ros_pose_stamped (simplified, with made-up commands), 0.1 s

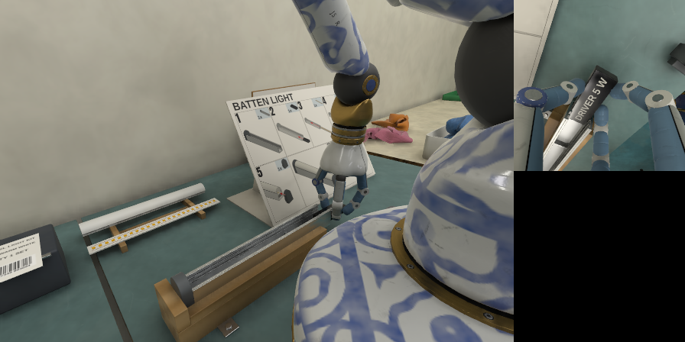R 163 -284 53, 6 -2 -100, -77 64 -6, 30, tips 0 -27 147, 16 13 145, -17 13 145. Base. Camera 218 228 351, 19 -90 -38, -98 -19 -5
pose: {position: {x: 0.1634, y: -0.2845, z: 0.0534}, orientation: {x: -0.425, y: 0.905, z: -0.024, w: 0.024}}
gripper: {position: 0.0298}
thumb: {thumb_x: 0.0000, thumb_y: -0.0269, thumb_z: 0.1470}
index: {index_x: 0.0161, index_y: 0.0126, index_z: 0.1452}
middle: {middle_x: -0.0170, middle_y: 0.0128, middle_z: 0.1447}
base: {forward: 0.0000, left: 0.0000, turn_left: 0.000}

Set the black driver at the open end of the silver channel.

pose: {position: {x: 0.1633, y: -0.2844, z: 0.0533}, orientation: {x: -0.425, y: 0.905, z: -0.024, w: 0.024}}
gripper: {position: 0.0149}
thumb: {thumb_x: 0.0000, thumb_y: -0.0199, thumb_z: 0.1450}
index: {index_x: 0.0141, index_y: 0.0086, index_z: 0.1432}
middle: {middle_x: -0.0160, middle_y: 0.0098, middle_z: 0.1437}
